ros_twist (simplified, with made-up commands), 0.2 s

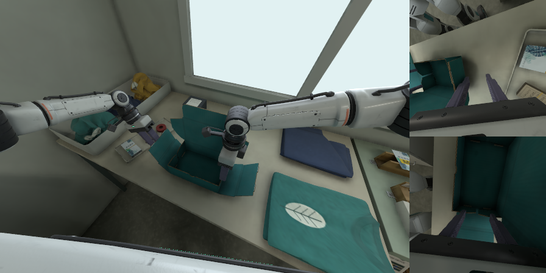R 420 -45 82, 1 0 -100, 96 -28 1, 72. L 509 267 59, -13 -44 -89, 25 85 -46, 50. Base. Head 7 49. Camera 147 9 579, 66 8 -75, 12 -99 0

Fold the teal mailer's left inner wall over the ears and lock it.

right_twist: {linear: {x: 0.000, y: 0.000, z: 0.000}, angular: {x: 0.00, y: 0.00, z: 0.00}}
right_gripper: {position: 0.073}
left_twist: {linear: {x: -0.030, y: -0.104, z: 0.079}, angular: {x: 0.01, y: -0.01, z: 0.00}}
left_gripper: {position: 0.050}
cmd_vel: {linear: {x: 0.000, y: 0.000}, angular: {z: 0.00}}
head: {pan: 0.00, tilt: 0.00}
